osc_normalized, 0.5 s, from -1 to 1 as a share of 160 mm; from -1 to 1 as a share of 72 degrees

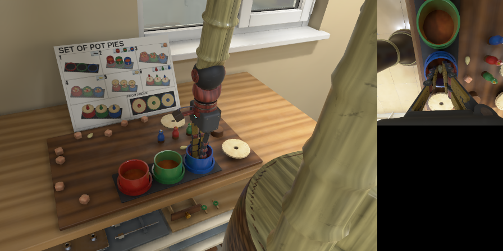R 481 48 54, 0 0 -100, 100 9 0, 14. Base. Camera -113 337 651, 74 -31 -59, -34 -94 6

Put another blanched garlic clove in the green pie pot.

[0.000, 0.000, -0.003, -0.001, 0.003, 0.000, 0.57, 0.000, 0.000, 0.000]
